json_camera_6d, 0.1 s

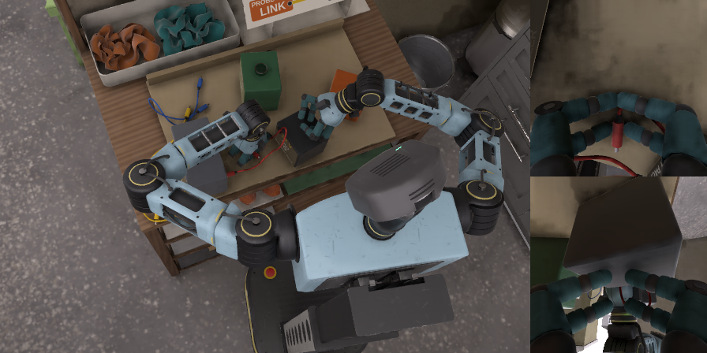R 98 -136 1415, -68 33 65, 16 94 -31, 11, tips 19 -14 109, 19 14 109, -19 14 109, -19 -14 109. L -45 -71 1505, -7 32 94, 66 -69 28, 0, tips 19 4 111, 19 -7 111, -19 -14 109, -19 13 109. Base. Camera 2285, 7 -33 -94
{"right": {"position": [0.098, -0.136, 1.415], "rotation": [0.714, 0.106, 0.693, 0.160, 0.938, -0.308], "gripper": 0.011, "thumb": [0.019, -0.014, 0.109], "index": [0.019, 0.014, 0.109], "middle": [-0.019, 0.014, 0.109], "ring": [-0.019, -0.014, 0.109]}, "left": {"position": [-0.045, -0.071, 1.505], "rotation": [-0.745, -0.646, 0.168, 0.664, -0.692, 0.284], "gripper": 0.000, "thumb": [0.019, 0.004, 0.111], "index": [0.019, -0.007, 0.111], "middle": [-0.019, -0.014, 0.109], "ring": [-0.019, 0.013, 0.109]}, "base": [0.000, 0.000, 0.000]}

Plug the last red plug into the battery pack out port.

{"right": {"position": [0.098, -0.136, 1.418], "rotation": [0.711, 0.107, 0.695, 0.161, 0.937, -0.310], "gripper": 0.013, "thumb": [0.019, -0.015, 0.109], "index": [0.019, 0.014, 0.110], "middle": [-0.019, 0.014, 0.109], "ring": [-0.019, -0.014, 0.109]}, "left": {"position": [-0.046, -0.070, 1.508], "rotation": [-0.746, -0.643, 0.174, 0.663, -0.692, 0.286], "gripper": 0.000, "thumb": [0.019, -0.001, 0.106], "index": [0.019, 0.000, 0.105], "middle": [-0.019, -0.008, 0.105], "ring": [-0.019, 0.007, 0.105]}, "base": [0.000, 0.000, 0.000]}
